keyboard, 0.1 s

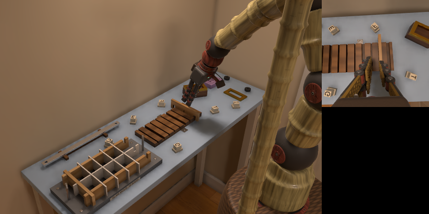R 132 724 1134, -27 93 25, 69 1 73, 18. Camera 834, 1 56 83, 100 -2 0

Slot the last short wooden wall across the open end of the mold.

> d2 f12 w3
